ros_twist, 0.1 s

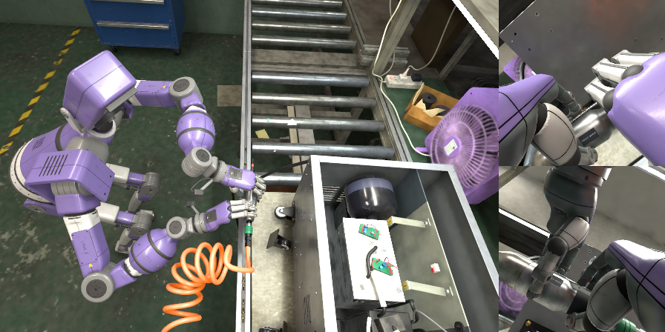R 639 -235 872, 93 18 -32, 33 0 95, 36, tips 15 22 124, 21 73 125, 4 72 125, -13 72 121. L 645 -182 869, 34 1 -94, -94 10 -34, 35, tips 15 -21 124, 20 -71 125, 4 -71 125, -13 -71 121. Camera 599 -615 1689, 4 56 -83, 100 0 5

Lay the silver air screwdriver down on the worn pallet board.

right_twist: {linear: {x: 0.000, y: 0.000, z: 0.000}, angular: {x: 0.00, y: 0.00, z: 0.00}}
right_gripper: {position: 0.021}
right_thumb: {thumb_x: 0.000, thumb_y: 0.000, thumb_z: 0.000}
right_index: {index_x: 0.000, index_y: 0.000, index_z: 0.000}
right_middle: {middle_x: 0.000, middle_y: 0.000, middle_z: 0.000}
right_ring: {ring_x: 0.000, ring_y: 0.000, ring_z: 0.000}
left_twist: {linear: {x: 0.000, y: 0.000, z: 0.000}, angular: {x: 0.00, y: 0.00, z: 0.00}}
left_gripper: {position: 0.019}
left_thumb: {thumb_x: 0.000, thumb_y: 0.000, thumb_z: 0.000}
left_index: {index_x: 0.000, index_y: 0.000, index_z: 0.000}
left_middle: {middle_x: 0.000, middle_y: 0.000, middle_z: 0.000}
left_ring: {ring_x: 0.000, ring_y: 0.000, ring_z: 0.000}
